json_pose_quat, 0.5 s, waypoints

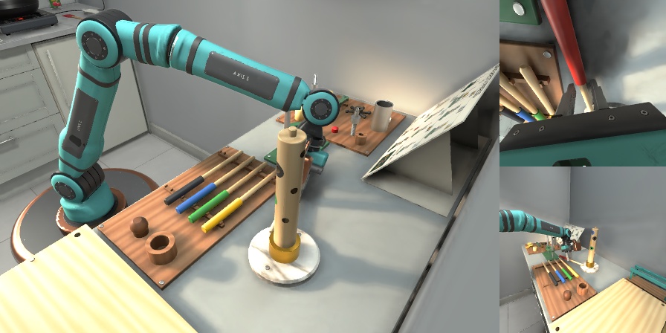R 779 351 13, 4 -41 -91, 91 39 -14, 28. Camera 1182 -145 580, -60 52 -61, 67 74 -2
{"arm": {"position": [0.779, 0.351, 0.013], "rotation": [0.129, 0.526, 0.824, -0.166], "gripper": 0.028}}

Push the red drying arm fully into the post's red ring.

{"arm": {"position": [0.779, 0.351, 0.012], "gripper": 0.000}}
